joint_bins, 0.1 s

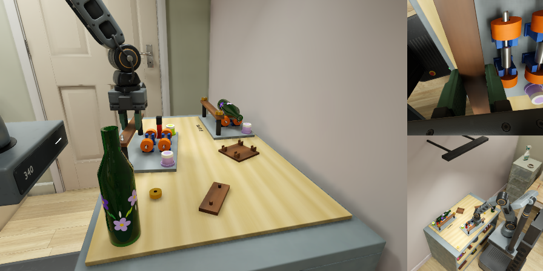R joints -23 20 129 0 32 -59, 380 134 98, 0 0 -100, 99 -14 0, 28. Torso joints 411. Base. Camera 444 -528 317, 21 90 -37, 97 -22 1

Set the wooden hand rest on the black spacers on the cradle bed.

128 128 128 128 128 128 116 128 128 128 128
